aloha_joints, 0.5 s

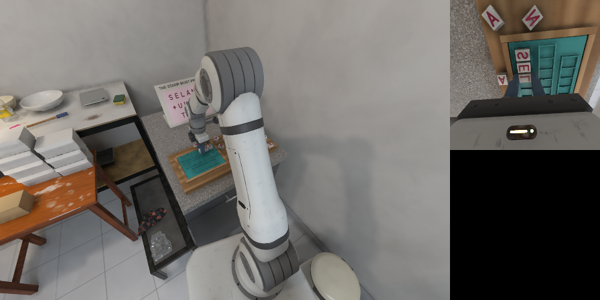R joints -8 27 106 0 46 83, 570 74 64, 1 1 -100, -97 -25 -1, 25. Torso joints 474. Base. Head -17 46. Camera 0 126 637, 66 -20 -72, -29 -96 0
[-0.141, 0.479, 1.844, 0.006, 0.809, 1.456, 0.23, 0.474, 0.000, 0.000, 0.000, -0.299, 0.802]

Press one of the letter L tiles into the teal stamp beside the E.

[-0.141, 0.498, 1.846, 0.006, 0.791, 1.456, 0.00, 0.474, 0.000, 0.000, 0.000, -0.299, 0.802]
